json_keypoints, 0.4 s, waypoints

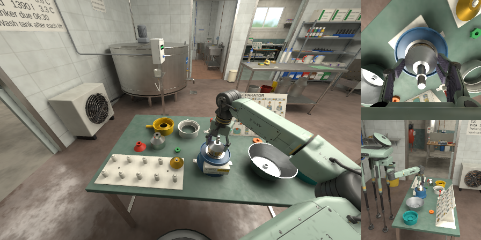R 668 -150 139, 0 0 -100, 58 82 0, 74. Base. Camera 244 5 587, 81 5 -58, 6 -100 0
{"arm": {"points": [668.3, -150.0, 258.8, 640.8, -188.5, 138.9, 695.2, -111.6, 138.7]}, "base": [0.0, 0.0, 0.000]}

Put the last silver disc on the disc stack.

{"arm": {"points": [668.2, -150.2, 259.1, 637.8, -193.7, 139.0, 698.6, -106.3, 139.1]}, "base": [0.0, -0.3, 0.000]}
